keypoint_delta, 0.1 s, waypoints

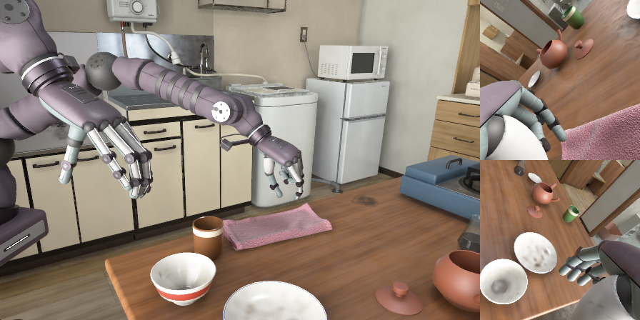R -205 199 509, 0 100 0, 97 0 -23, 114, tips 15 -24 137, 21 109 141, 4 109 141, -13 110 136, -28 111 118. L 124 358 841, 26 96 6, -73 16 66, 19, tips 15 -17 139, 15 -67 140, 6 -35 80, -9 -32 70, -22 -32 63. Camera 442, 0 30 95, 100 -1 0

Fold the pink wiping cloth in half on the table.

R500500500500500500500500500 L463492477475504478482506509t500494500i501506499m500500500r500500499l500500499
